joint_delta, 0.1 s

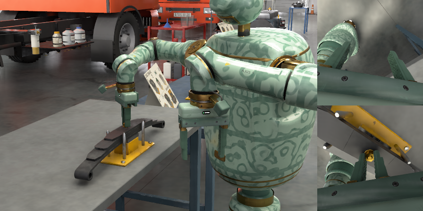R joints 55 89 -54 136 -128 102 19, 321 -364 120, 0 0 -100, -6 -100 0, 16. L joints 109 65 -88 121 142 -121 -11, 406 292 228, -1 -1 -100, 95 -31 -1, 79. Torso joints 304. Base. Camera 989 1192 619, -44 -86 -25, -89 46 0

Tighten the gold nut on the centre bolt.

R491500508498496494790484 L500498500498500500500500 B500500500
